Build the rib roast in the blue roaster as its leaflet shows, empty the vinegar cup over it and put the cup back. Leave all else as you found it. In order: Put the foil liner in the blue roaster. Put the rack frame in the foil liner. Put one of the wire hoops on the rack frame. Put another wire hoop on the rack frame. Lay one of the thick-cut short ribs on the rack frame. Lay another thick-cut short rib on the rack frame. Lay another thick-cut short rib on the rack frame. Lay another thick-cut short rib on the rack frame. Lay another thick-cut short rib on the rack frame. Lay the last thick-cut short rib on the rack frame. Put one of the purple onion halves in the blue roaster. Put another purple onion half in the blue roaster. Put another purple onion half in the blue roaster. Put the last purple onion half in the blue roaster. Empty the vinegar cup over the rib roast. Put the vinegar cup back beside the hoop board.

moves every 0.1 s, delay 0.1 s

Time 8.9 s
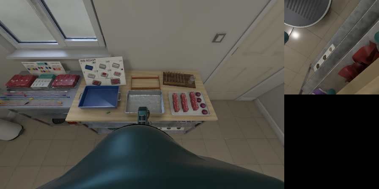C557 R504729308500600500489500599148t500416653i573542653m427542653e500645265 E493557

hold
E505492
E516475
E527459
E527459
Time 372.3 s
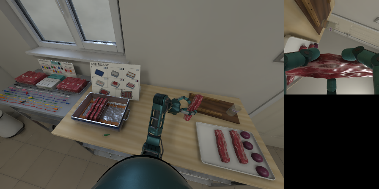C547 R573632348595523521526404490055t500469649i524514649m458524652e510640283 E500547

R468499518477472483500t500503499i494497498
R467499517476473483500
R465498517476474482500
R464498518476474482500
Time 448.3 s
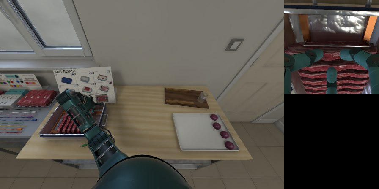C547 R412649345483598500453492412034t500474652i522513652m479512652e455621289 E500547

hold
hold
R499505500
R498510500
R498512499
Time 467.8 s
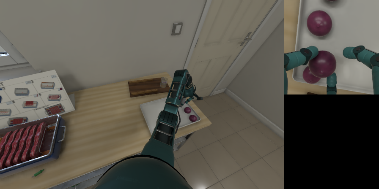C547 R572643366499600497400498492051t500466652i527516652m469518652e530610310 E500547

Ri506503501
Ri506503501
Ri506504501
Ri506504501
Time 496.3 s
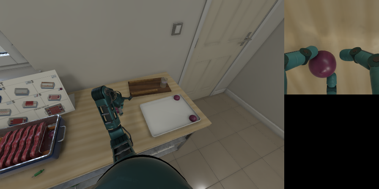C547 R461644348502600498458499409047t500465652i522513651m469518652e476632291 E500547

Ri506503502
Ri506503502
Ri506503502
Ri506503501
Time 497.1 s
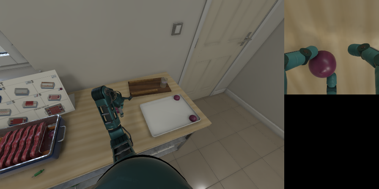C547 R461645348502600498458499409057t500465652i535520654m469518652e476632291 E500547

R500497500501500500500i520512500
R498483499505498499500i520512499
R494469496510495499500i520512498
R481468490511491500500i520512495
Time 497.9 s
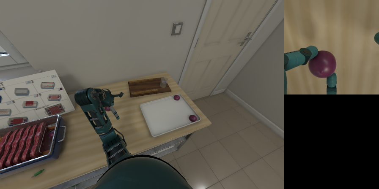C547 R448631342500599513475512404087t500465652i574543650m469518652e467630288 E500547

R452500477497485501500
R452500476497485502500
R452500476497485502500
R452500476497485502500
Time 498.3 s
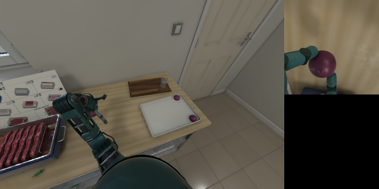C547 R427631332496600509497509400092t500465652i580546647m469518652e458628282 E500547

R453500475496486502500
R454500474496486502500
R454500474497485502500
R454500473497485502500
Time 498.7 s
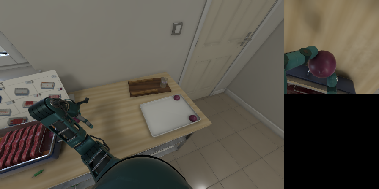C547 R407631321493600503519504402092t500465652i580546647m470518652e450624278 E500547

R455500472496486502500
R456501472496487502500
R458501473496487502500
R465501477497489502500
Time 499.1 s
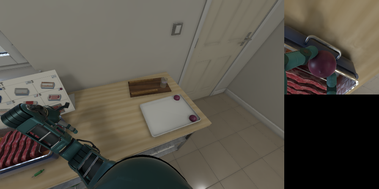C547 R390632310492600497537500407092t500465652i580546647m470518652e442619273 E500547

R473501482498492502500
R486500491499495502500
R495499497
hold
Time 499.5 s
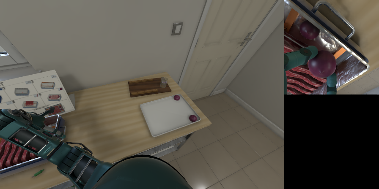C547 R376632301491599491551497414092t500465652i580546647m470518652e437615271 E500547

hold
R501511500
R502522500
R502527501
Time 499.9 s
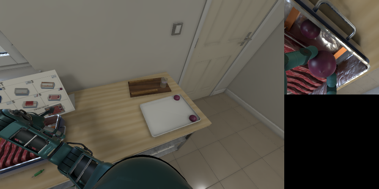C547 R375634301490599491551498414092t500465652i581546647m470518652e438616270 E500547

R502526501
R501525500
R501521499500500501500
R501516499
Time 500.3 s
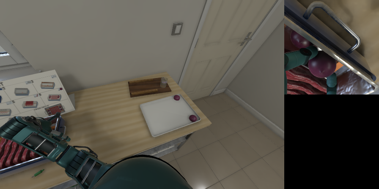C547 R376645301490599491551497414092t500465652i581546647m470518652e442622269 E500547

R501512500
R500510500
R500509500
R500506500
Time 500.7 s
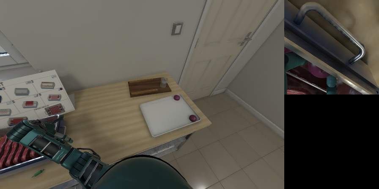C547 R376650301490599491551498414092t500465652i581546647m470518652e445625268 E500547

hold
hold
hold
Rt500490500i514508491m494503500
Rt500485499m491505500
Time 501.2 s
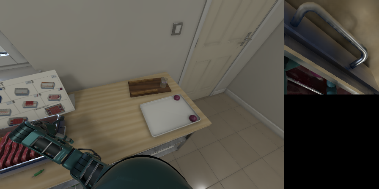C547 R376653301489599491551498414092t500465652i581546647m469518652e445625268 E500547

Rt500481499i513508491m489507500
Rt500494500i509505493m496503500
Rt500506501m502499500
Rt500512501i504502497m507496500
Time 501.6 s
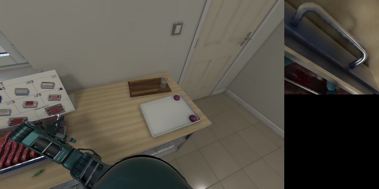C547 R376652301489599491551498414120t500451651i596555637m461522652e445625268 E500547

Rm505497500
Rm502499500
hold
Rm499501500
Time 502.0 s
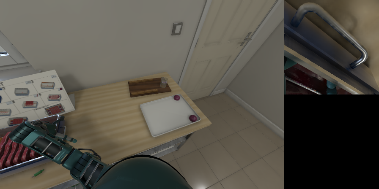C547 R376653301489599491551498414111t500462652i600558634m466519652e445625268 E500547

hold
hold
R500495500
R500489500
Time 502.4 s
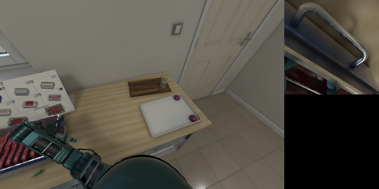C547 R376653301489599491551498414112t500463653i600558634m465520652e445625268 E500547

R500483500
R500479500
R500471500
R500466500
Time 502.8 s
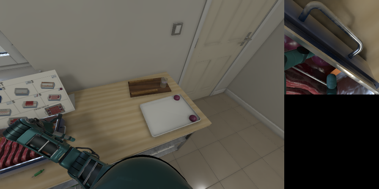C547 R376646301489599491551498414112t500463653i600558634m465520652e443623269 E500547

R500466500
R501473500
R501485500
hold
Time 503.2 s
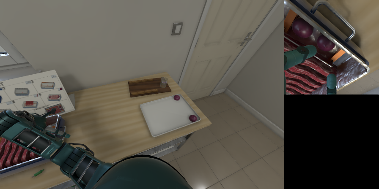C547 R376633301489599491551498414112t500463653i600558634m465520652e438617271 E500547

hold
R512497509500503500500t500503500i474485517m502499500
R526494518500506499500t500506500i466480519m507496501
R538496526500509499500t500506500i467481515m510494500
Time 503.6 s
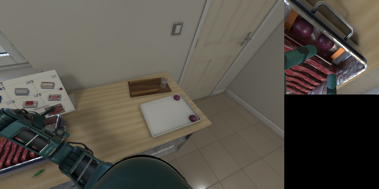C547 R378631302489599492550498413108t500463653i596555638m465520652e439617272 E500547

R544499530500510499500t500506500i480489505
R546500531501510499500t500504500i487493501
R546500531501510499500i489494500m502499500
R546500530501510499500i489494500
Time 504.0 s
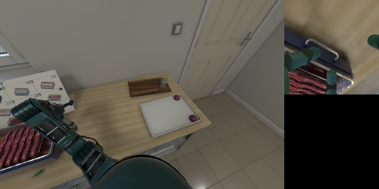C547 R396630314489599494537498407070t500470653i562536652m475515652e446621278 E500547

R547500530501510499500i489494500
R548501529502510499500i489494500
R548501529502510499500i489494500
R548500528502510499500i489494500
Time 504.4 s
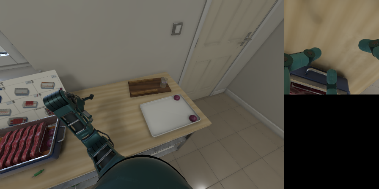C547 R416630327489599497523500403059t500471653i549528652m475514652e456625285 E500547

R548500527501510499500i490494500
R548500527500510499500i490494500
R549500527500510499500i490494500
R549500526500510499500i490494500
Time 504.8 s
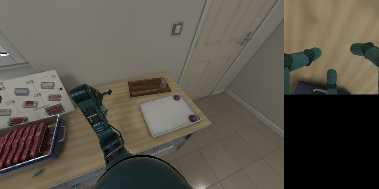C547 R434630338489599500510501400051t500471653i538522652m475514652e466627291 E500547

R549500525500510498500t500501500i499500500m501499500
R549500525499510498500t500506498i496498498m507496497
R550500524499510498500t500501500i498499500m501500500
R550500523499510499500t500499500i496498500m499501500
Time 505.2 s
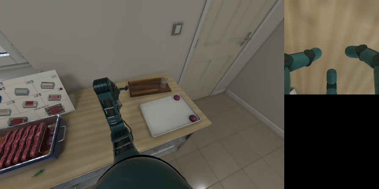C547 R458630351491600501493500400042t500473652i530517652m477513652e477627298 E500547

R550500523500510499500
R550500523500510499500i499500500
R551500522499510499500i498499500
R551500521499509499500
